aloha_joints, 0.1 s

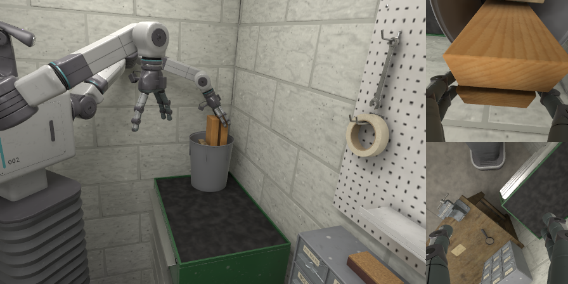R joints 112 -6 -70 60 101 -115 -18, 513 101 527, 0 0 -100, 0 100 0, 126, tips 0 -75 146, 12 74 147, -12 74 147. L joints 2 130 -36 79 -47 43 105, 447 767 367, 38 31 -87, -70 72 -4, 115, tips 0 67 146, 12 -65 147, -12 -65 147. Torso joints 454. Camera 1034 -571 772, -40 85 -34, 89 45 6
[0.036, 2.266, -0.634, 1.383, -0.824, 0.754, 1.830, 0.91, 0.000, 0.067, 0.146, 0.012, -0.065, 0.147, -0.012, -0.065, 0.147, 1.951, -0.102, -1.222, 1.049, 1.771, -2.008, -0.307, 1.00, 0.000, -0.075, 0.146, 0.012, 0.074, 0.147, -0.012, 0.074, 0.147, 0.454]

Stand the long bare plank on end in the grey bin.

[0.040, 2.269, -0.635, 1.383, -0.823, 0.758, 1.828, 0.92, 0.000, 0.067, 0.146, 0.012, -0.066, 0.147, -0.012, -0.065, 0.147, 1.951, -0.102, -1.222, 1.049, 1.771, -2.008, -0.307, 1.00, 0.000, -0.075, 0.146, 0.012, 0.074, 0.147, -0.012, 0.074, 0.147, 0.454]
